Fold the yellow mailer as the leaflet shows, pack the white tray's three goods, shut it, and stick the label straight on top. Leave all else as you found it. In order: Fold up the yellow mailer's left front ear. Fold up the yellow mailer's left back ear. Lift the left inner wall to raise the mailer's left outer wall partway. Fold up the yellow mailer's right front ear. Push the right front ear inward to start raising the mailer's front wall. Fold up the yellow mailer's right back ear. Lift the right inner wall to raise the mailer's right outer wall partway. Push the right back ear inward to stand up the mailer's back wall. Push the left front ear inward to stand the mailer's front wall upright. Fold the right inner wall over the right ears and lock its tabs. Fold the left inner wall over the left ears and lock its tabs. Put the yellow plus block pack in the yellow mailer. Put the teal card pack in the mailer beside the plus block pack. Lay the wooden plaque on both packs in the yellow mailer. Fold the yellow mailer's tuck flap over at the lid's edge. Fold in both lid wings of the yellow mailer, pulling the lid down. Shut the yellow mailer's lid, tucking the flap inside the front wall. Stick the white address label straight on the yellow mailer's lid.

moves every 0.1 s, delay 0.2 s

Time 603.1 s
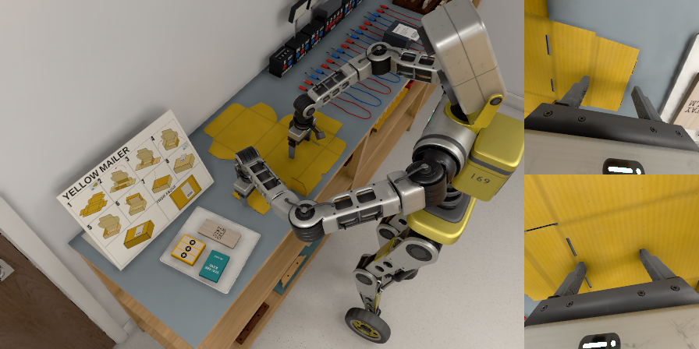C553 R536794502499600501441500419095e597716532 L494790446505600507440509420076e530722383

L499505501499500501500
L499509502497500502500
L500512503
L500511503
L501508503
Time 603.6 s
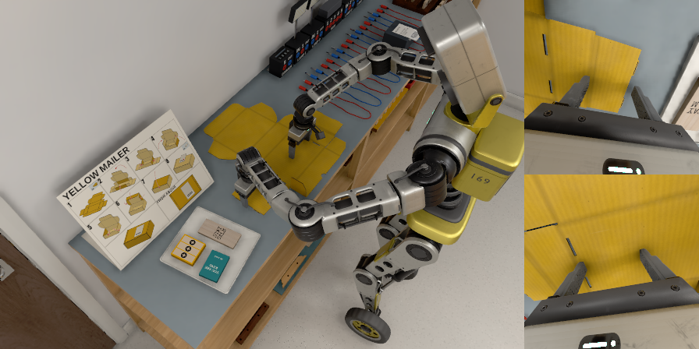C553 R536794502499600501441500419095e597716532 L494791446503600505440506420076e530723384

L502504505
L504504507500500500500
L505502508501500499500
L504495507505501496500
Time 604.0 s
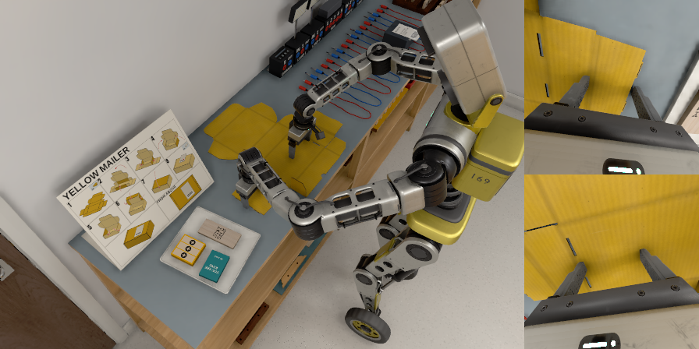C553 R536794502499600501441500419095e597716532 L494794447503600504441504420077e530724385

L503487506509501493500
L504480508513500491500
L506477510514500490500
L508476513515501489500
